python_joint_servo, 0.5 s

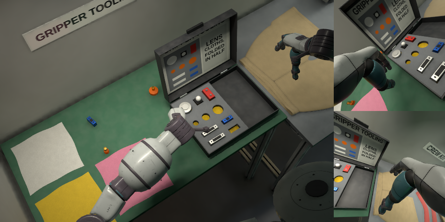R joints 144 52 -72 111 -100 97 -124, 706 -201 328, 0 0 -100, 100 0 0, 119, tips 21 -14 152, 30 130 154, 6 130 155. L joints 131 70 -82 130 69 -78 58, 649 253 111, -1 1 -100, -100 7 1, 38, tips 21 -28 153, 29 -87 155, 6 -87 154. Torso joints 284. Base. Camera -17 433 1490, 48 -10 -87, -27 -96 -4
right.servo_j([2.507, 0.911, -1.248, 1.938, -1.744, 1.691, -2.158])
right.gripper.move(0.119)
right.move_thumb(0.021, -0.014, 0.152)
right.move_index(0.030, 0.130, 0.154)
right.move_middle(0.006, 0.130, 0.155)
left.servo_j([2.293, 1.215, -1.439, 2.274, 1.199, -1.370, 1.013])
left.gripper.move(0.038)
left.move_thumb(0.021, -0.028, 0.153)
left.move_index(0.029, -0.087, 0.155)
left.move_middle(0.006, -0.087, 0.154)
torso.move(0.284)
base.move(0.000, 0.000, 0.000)

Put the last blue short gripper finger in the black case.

left.servo_j([2.234, 1.324, -1.395, 2.052, 1.407, -1.171, 0.456])
